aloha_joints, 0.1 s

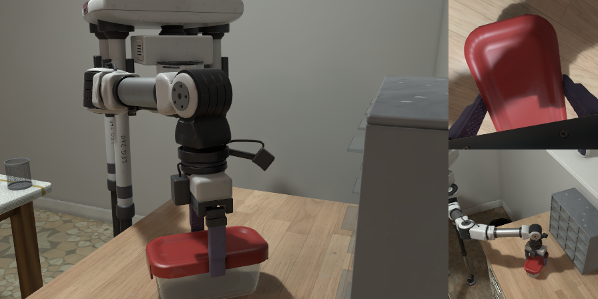R joints 47 100 -90 64 -82 92 -67, 871 -153 973, 4 1 -100, 100 -9 4, 97. Torso joints 623. Camera 1378 -335 1265, -89 37 -26, 38 92 0
[0.813, 1.742, -1.571, 1.126, -1.423, 1.601, -1.165, 0.88, 0.623]

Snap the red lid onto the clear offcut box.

[0.794, 1.730, -1.586, 1.097, -1.424, 1.613, -1.177, 0.79, 0.623]
